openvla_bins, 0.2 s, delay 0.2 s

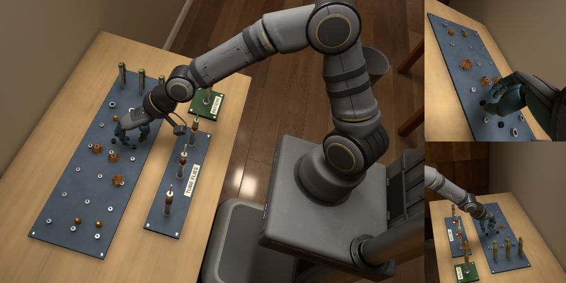R -193 -5 878, -16 53 83, -97 7 -23, 20, tips 12 23 105, 20 56 106, 6 56 105. Base. Camera 802, 16 -52 -84

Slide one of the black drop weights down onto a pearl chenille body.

127 131 133 128 128 128 65 128 128 128 128 128 128 128 128 128 128 128 128
